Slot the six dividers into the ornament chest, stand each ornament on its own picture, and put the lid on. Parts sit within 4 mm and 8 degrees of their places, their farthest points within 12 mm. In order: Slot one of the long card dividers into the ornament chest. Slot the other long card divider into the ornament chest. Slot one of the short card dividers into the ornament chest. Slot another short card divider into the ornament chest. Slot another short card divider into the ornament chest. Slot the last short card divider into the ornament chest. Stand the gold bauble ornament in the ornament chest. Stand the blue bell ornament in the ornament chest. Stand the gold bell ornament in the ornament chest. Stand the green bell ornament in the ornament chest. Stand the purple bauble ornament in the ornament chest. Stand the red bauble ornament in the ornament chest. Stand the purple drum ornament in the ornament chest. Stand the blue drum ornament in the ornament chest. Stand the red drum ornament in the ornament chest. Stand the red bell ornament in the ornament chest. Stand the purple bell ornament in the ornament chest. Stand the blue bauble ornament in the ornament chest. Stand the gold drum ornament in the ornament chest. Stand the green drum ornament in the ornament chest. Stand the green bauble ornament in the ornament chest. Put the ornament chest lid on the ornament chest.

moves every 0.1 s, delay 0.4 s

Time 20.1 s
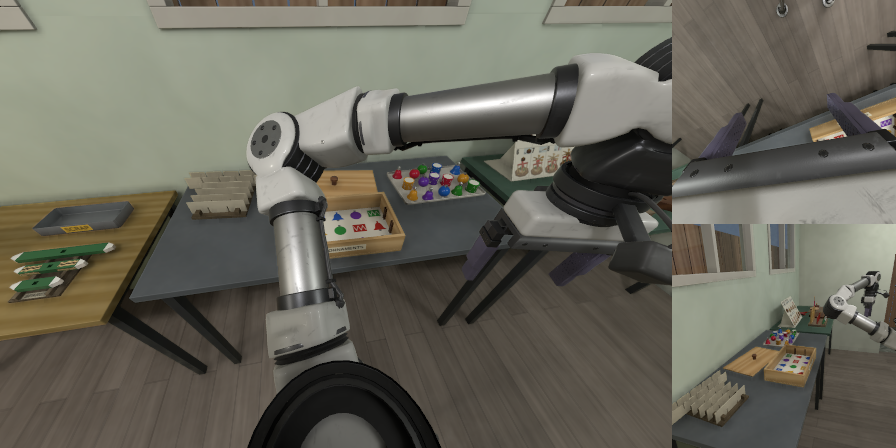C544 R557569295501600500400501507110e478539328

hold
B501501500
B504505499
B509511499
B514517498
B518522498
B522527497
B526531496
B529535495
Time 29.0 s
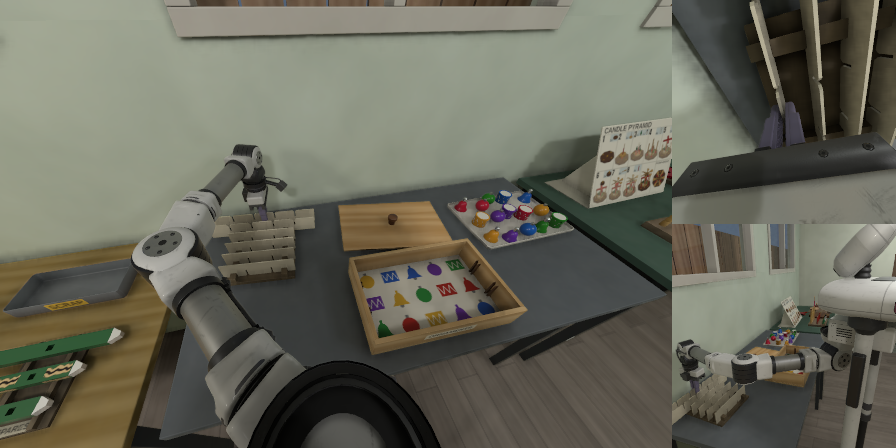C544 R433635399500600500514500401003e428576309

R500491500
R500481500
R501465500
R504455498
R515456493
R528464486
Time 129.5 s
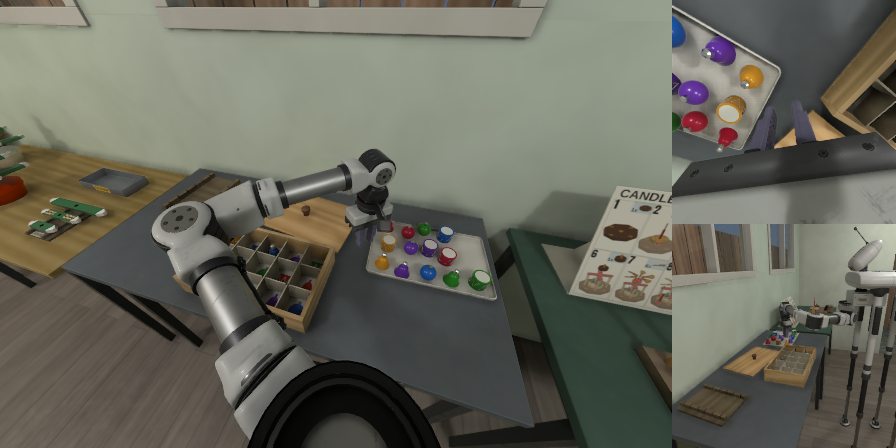C544 R519620357500600499411499454023e436569316

R502507500
R501504500
hold
hold
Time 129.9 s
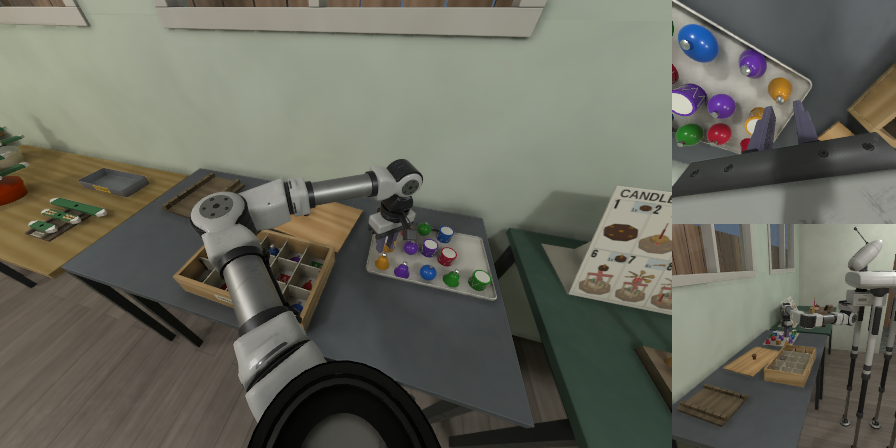C544 R531625355499600500411499454026e446570324

hold
R501506501500500500497
R503513501
R503515500
R501512500
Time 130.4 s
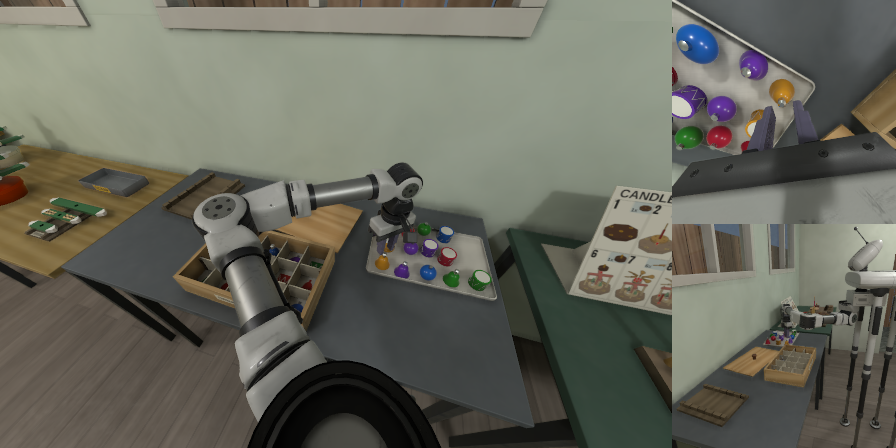C544 R532627355500600500411500454026e447571325

R500508500500500500497
R500505500
hold
hold
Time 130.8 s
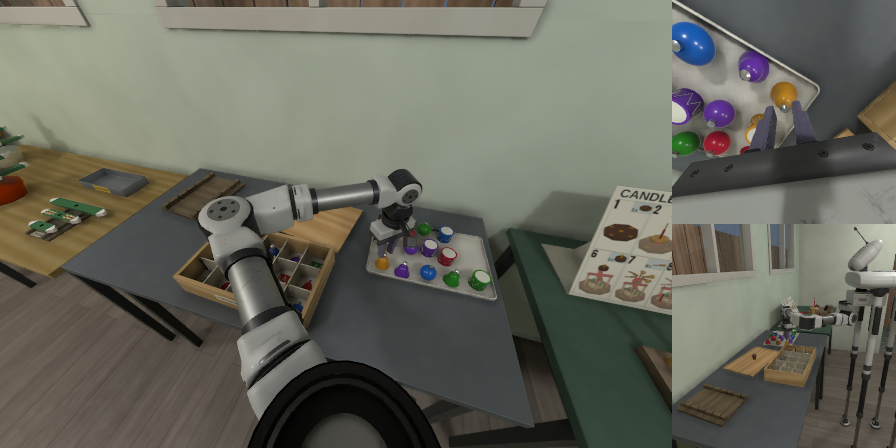C544 R532631356500600500411500454023e447573325

R500500500500500500497
hold
R500500500500500500497
hold
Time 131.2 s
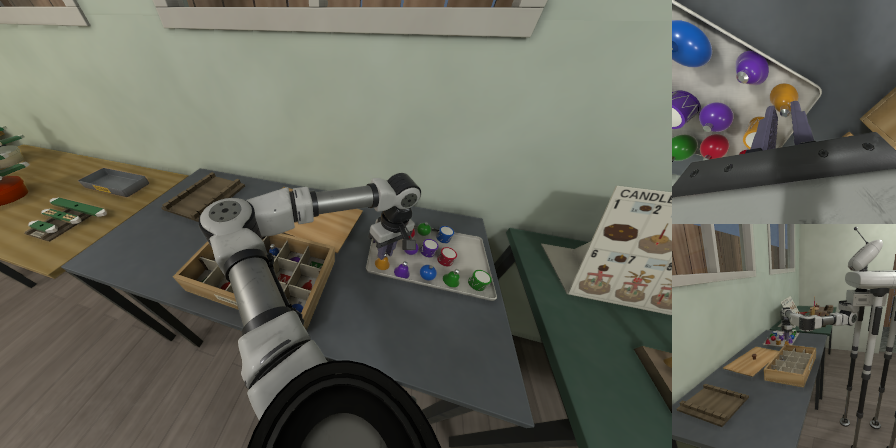C544 R532633356500600500411500454020e448574325

R500500500500500500497
hold
hold
hold
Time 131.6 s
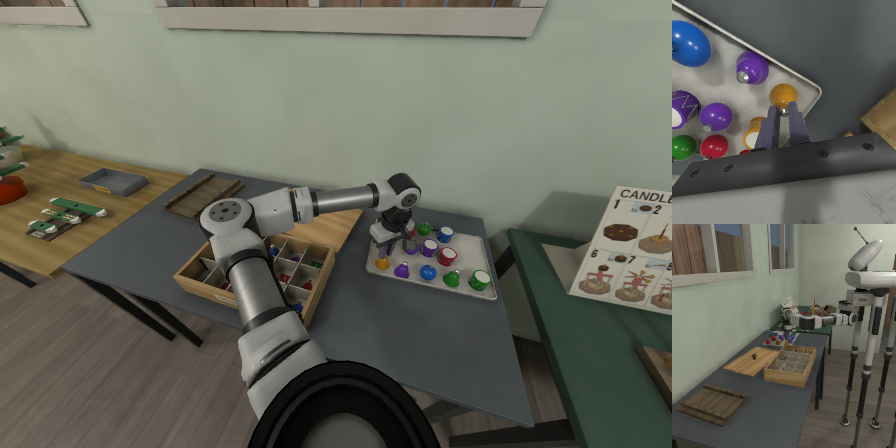C544 R532633356500600500411500454012e448574325

R500491500
R500479500
R499463500
R495454500e498480496
R481457500e486484488
R464468499
R451482498
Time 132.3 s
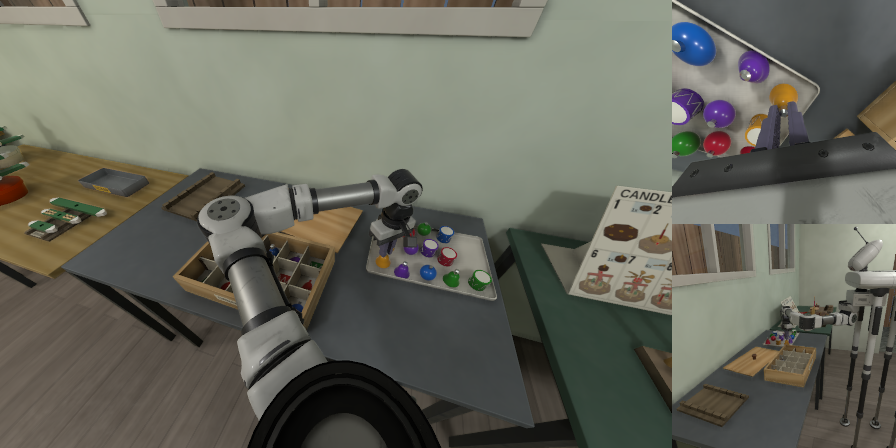C544 R532628356500600500411500454012e448570325

R445494498
R443500497499500499500
R443501497
R443500498e469497460
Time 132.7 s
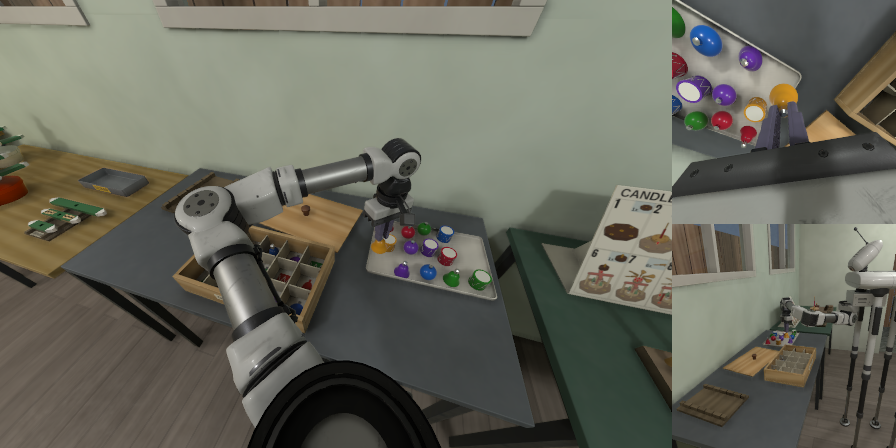C544 R525612355500600500411500454012e442564320

R443500498e473489458
R443500497e477493460
R443500497
R443500498
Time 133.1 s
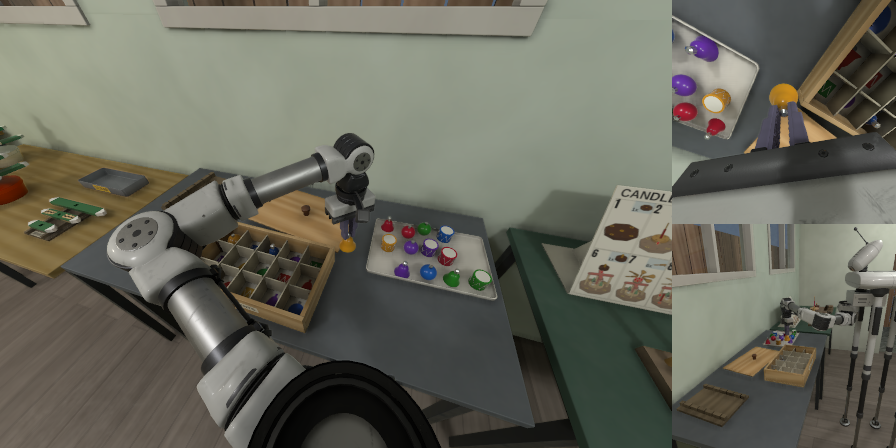C544 R501611355501600500411501454012e426566305

R443500498
R443500498
R443500498
R443500497
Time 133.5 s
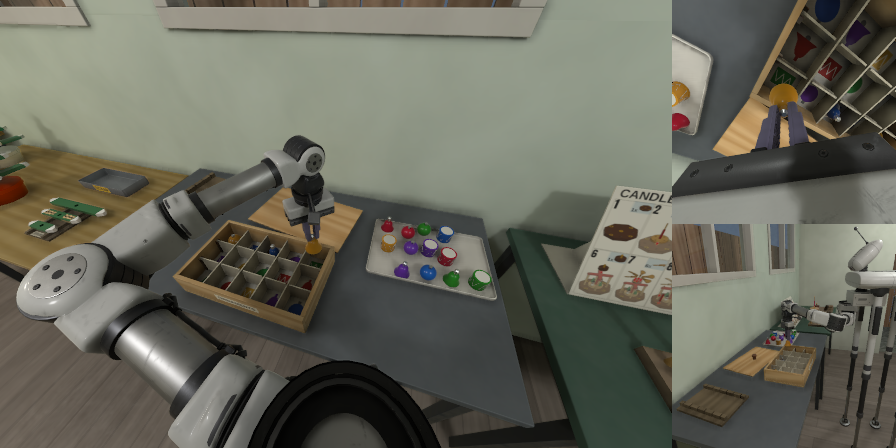C544 R474611354501600500411501455012e414566284

R444501497e495490474
R446503498e497487478
R452504498
R466507498
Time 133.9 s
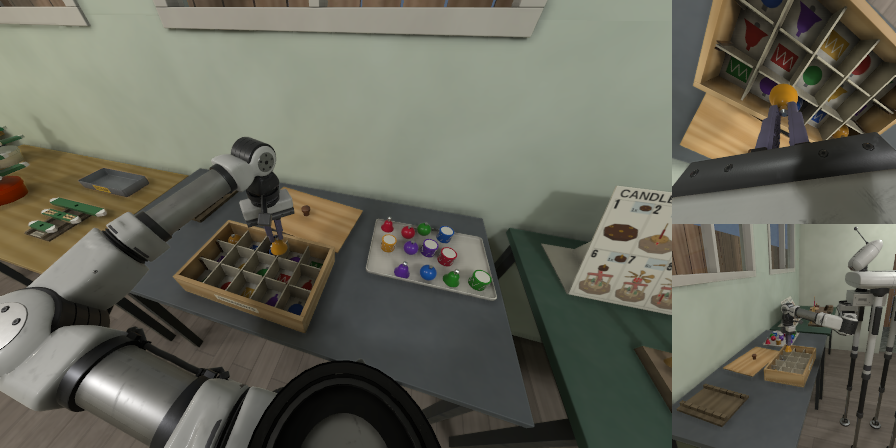C544 R450611353501600500411501455012e410568272

R480508499
R492507500
R497504500
R500502500
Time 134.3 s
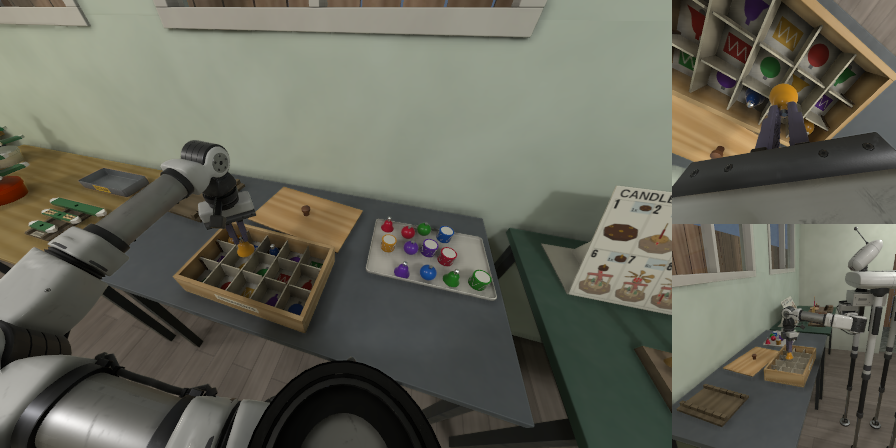C544 R431612352500600500411500455012e409565265

R500501500
hold
hold
R500509501
